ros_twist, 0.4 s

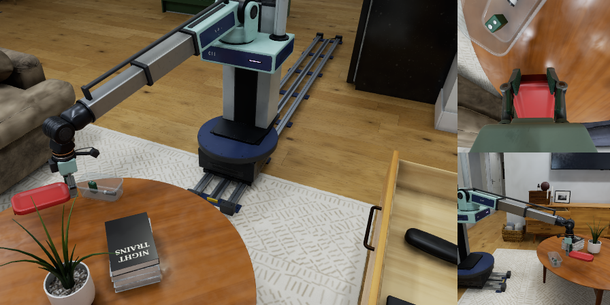R 921 -209 504, 6 -4 -100, 53 85 0, 49. Camera 1545 657 1333, -74 -34 -59, -42 91 1

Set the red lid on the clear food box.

twist: {linear: {x: -0.113, y: 0.098, z: 0.009}, angular: {x: -0.07, y: -0.06, z: -0.71}}
gripper: {position: 0.036}
